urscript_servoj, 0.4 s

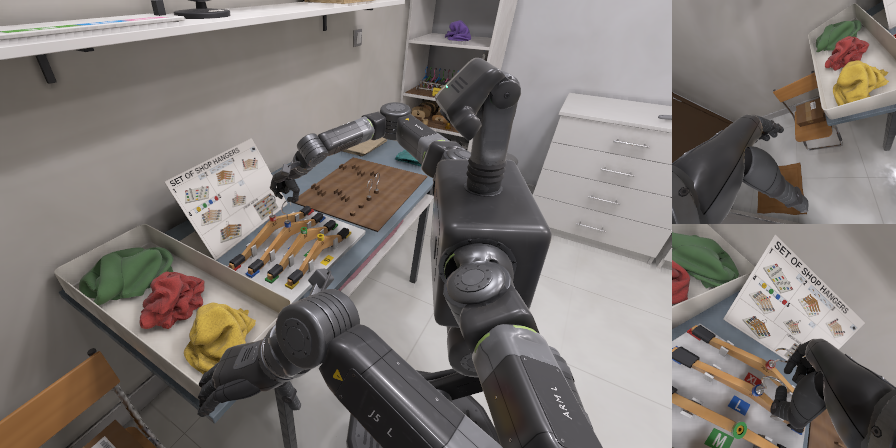R joints 106 61 -104 109 58 -74 76, 527 -319 197, 0 -1 -100, 93 -38 0, 10, tips 18 29 106, 18 65 108, 7 44 74, -10 40 66, -21 39 60. L joints 66 101 -42 131 87 -71 36, 355 382 294, 0 0 -100, -100 0 0, 96, tips 15 12 123, 21 -106 124, 4 -106 125, -13 -107 122, -28 -104 102. Torso joints 251. Base. Camera 186 653 806, 15 -81 -57, -98 -18 0
servoj([1.8454, 1.0656, -1.8088, 1.9043, 1.0088, -1.2858, 1.3294]) # right
rq_move(228) # right
set_thumb([0.018, 0.029, 0.106]) # right
set_index([0.018, 0.065, 0.108]) # right
set_middle([0.007, 0.044, 0.074]) # right
set_ring([-0.010, 0.040, 0.066]) # right
set_little([-0.021, 0.039, 0.060]) # right
servoj([1.1497, 1.7630, -0.7341, 2.2899, 1.5101, -1.2313, 0.6242]) # left
rq_move(0) # left
set_thumb([0.015, 0.012, 0.123]) # left
set_index([0.021, -0.106, 0.124]) # left
set_middle([0.004, -0.106, 0.125]) # left
set_ring([-0.013, -0.107, 0.122]) # left
set_little([-0.028, -0.104, 0.102]) # left
set_torso([0.251])
set_base([0.000, 0.000, 0.0000])

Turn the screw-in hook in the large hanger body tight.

servoj([1.8110, 1.1855, -1.7694, 1.7727, 1.4502, -0.8826, 0.2818]) # right
rq_move(227) # right
set_index([0.017, 0.064, 0.107]) # right
set_ring([-0.010, 0.040, 0.065]) # right
servoj([1.1475, 1.7626, -0.7368, 2.2909, 1.5059, -1.2288, 0.6259]) # left
set_torso([0.252])
set_base([0.000, 0.000, -0.0002])
